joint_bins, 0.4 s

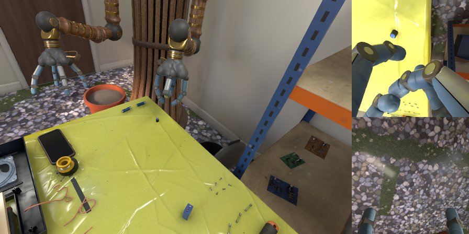R joints -3 -7 23 119 14 -98 28, 527 -361 799, 29 10 -95, 70 -70 14, 195, tips 0 -110 179, 109 0 179, 0 109 179, -109 0 179. L joints -27 0 18 121 -1 -102 3, 585 168 853, 32 -3 -95, -94 8 -32, 0, tips 0 -27 139, 22 0 179, 0 -33 124, -23 0 179. Torso joints 416. Camera 1251 230 1331, -76 -2 -65, -11 99 10

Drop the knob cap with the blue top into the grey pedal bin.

128 128 128 128 128 128 128 255 128 128 128 128 128 128 128 128 128 128 128 128 125 141 123 117 125 124 116 0 128 128 128 128 128 128 128 128 128 128 128 128 128
